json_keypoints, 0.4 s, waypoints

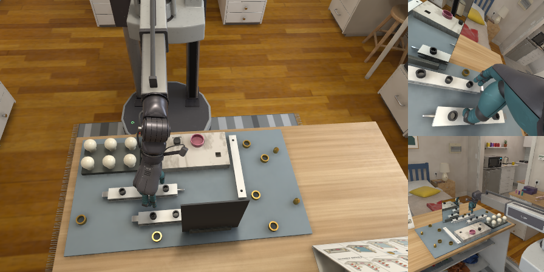R 857 40 112, -4 8 -100, 94 -34 -7, 67, tips 15 7 122, 24 89 123, 7 89 123, -8 31 78, -19 32 71. Base. Camera 1218 138 973, -56 6 -83, 4 100 5
{"arm": {"points": [862.1, 31.0, 232.0, 816.1, 55.2, 115.4, 897.7, 25.3, 109.5], "thumb": [15.2, 6.6, 121.8], "index": [23.7, 88.9, 122.7], "middle": [6.6, 88.5, 123.0], "ring": [-8.4, 31.4, 78.4], "little": [-18.5, 32.0, 70.6]}, "base": [0.0, 0.0, 0.000]}

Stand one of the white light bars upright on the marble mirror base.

{"arm": {"points": [862.1, 31.0, 232.0, 803.9, 59.7, 116.3, 909.9, 20.9, 108.7], "thumb": [15.1, -9.2, 121.9], "index": [21.2, 103.3, 119.2], "middle": [3.9, 104.9, 122.6], "ring": [-12.8, 96.4, 122.1], "little": [-28.0, 91.7, 103.2]}, "base": [-0.1, 0.1, 0.000]}
